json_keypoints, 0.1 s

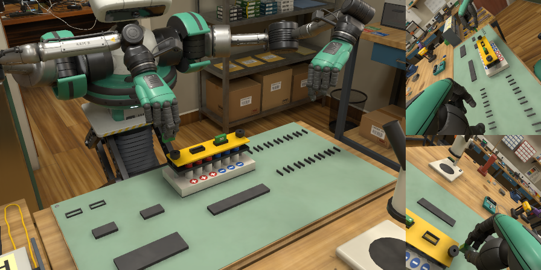R 472 -74 1045, 8 0 -100, 100 2 8, 4, tips 15 38 124, 24 57 125, 6 57 125, -10 42 56, -22 42 51. L 529 334 1064, 0 0 -100, -20 98 0, 19, tips 15 -23 124, 15 -70 125, 6 -43 75, -10 -40 66, -21 -39 60. Base. Camera 1207 -392 1475, -76 43 -49, 50 87 -3
{"right": {"points": [462.4, -74.1, 1164.2, 460.3, -74.5, 1043.7, 484.4, -74.0, 1045.7], "thumb": [14.6, 37.8, 124.5], "index": [24.2, 56.7, 125.4], "middle": [5.9, 57.3, 125.3], "ring": [-10.4, 42.3, 55.9], "little": [-22.0, 41.5, 50.8]}, "left": {"points": [528.9, 333.9, 1183.5, 524.9, 353.0, 1063.5, 532.7, 315.1, 1063.5], "thumb": [15.1, -23.1, 124.3], "index": [15.0, -70.4, 125.5], "middle": [5.8, -43.3, 74.6], "ring": [-9.9, -40.0, 66.3], "little": [-20.9, -39.0, 59.6]}, "base": [0.0, 0.0, 0.000]}

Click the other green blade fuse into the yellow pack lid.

{"right": {"points": [465.9, -26.9, 1151.2, 466.2, -26.7, 1030.8, 486.1, -26.3, 1032.5], "thumb": [15.9, 51.9, 119.5], "index": [22.6, 49.5, 122.8], "middle": [5.5, 50.7, 122.4], "ring": [-10.7, 42.6, 55.6], "little": [-21.4, 41.1, 51.1]}, "left": {"points": [528.9, 334.1, 1183.4, 524.8, 353.3, 1063.4, 532.6, 315.0, 1063.4], "thumb": [14.9, -22.7, 124.7], "index": [14.6, -70.9, 125.8], "middle": [5.7, -43.3, 74.7], "ring": [-10.0, -40.0, 66.6], "little": [-21.1, -39.0, 59.0]}, "base": [-0.1, 0.0, 0.000]}
